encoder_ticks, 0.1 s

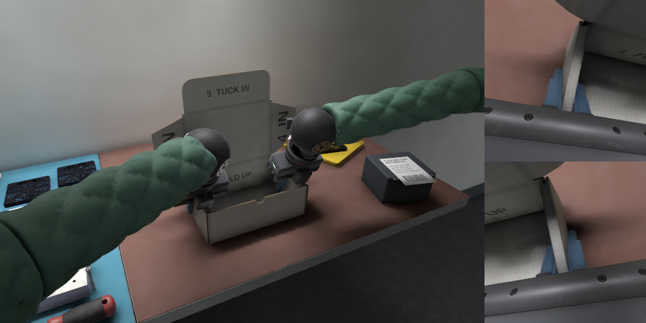R joints 100 18 -100 99 71 -78 85, 814 112 844, 46 0 -89, 0 -100 0, 9. L joints 112 59 -115 112 74 -63 58, 815 337 848, 48 0 -88, 0 -100 0, 9. Torso joints 463. Base. Camera 218 493 1317, 79 -36 -50, -42 -91 0
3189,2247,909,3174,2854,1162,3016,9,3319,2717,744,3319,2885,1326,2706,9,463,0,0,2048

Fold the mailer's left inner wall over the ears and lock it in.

3187,2245,905,3173,2844,1164,3024,0,3315,2714,727,3317,2875,1343,2713,21,462,0,0,2048
